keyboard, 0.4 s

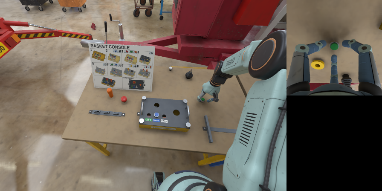R 397 663 442, 0 100 0, -82 0 58, 48, tips 0 -32 147, 27 16 146, -28 16 147. Base. Camera 701, 0 82 57, 100 0 0

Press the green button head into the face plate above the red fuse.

> f9 s1 x2 thumb 0 3 0 index -2 -1 0 middle 2 -1 0
